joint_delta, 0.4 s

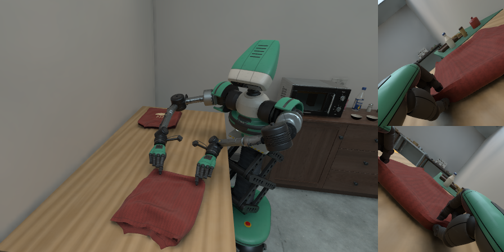R joints 85 49 -89 91 124 -12 -49, 639 -65 825, 33 43 -84, 52 66 54, 0, tips 16 39 123, 16 57 124, 7 45 63, -10 43 56, -22 42 51. L joints 110 22 -122 116 28 -106 130, 540 97 824, 48 26 -84, -74 -39 -54, 0, tips 17 -39 123, 17 -58 125, 7 -45 62, -10 -43 56, -22 -42 51. Torso joints 164. Base. Camera 1044 616 1434, -58 -70 -42, -78 62 4

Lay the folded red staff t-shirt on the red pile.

R537510479515487498537500t501512496i502487495m500500500r500500500l501499501 L515510516514512494483500t500487495i501515494m500500500r500500500l500500500
